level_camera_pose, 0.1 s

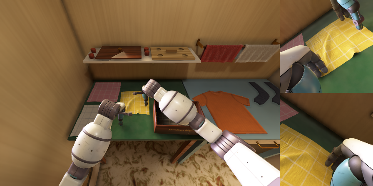R 46 639 556, 1 100 0, 0 0 100, 80, tips 21 7 153, 30 108 154, 6 108 154. L -126 658 402, -1 100 -8, 0 -8 -100, 82, tips 22 -7 153, 30 -109 154, 6 -109 154. Base. Head 0 46. Camera 682, 0 72 70, 100 0 0
R512660389501600500500500600080t500500500i500500500m500500500 L469665351499600492500492400082t500500500i500500500m500500500 B500500500 E500500

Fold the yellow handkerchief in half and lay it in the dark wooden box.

Rt500501500 L467665350499600491500491400081i500502501
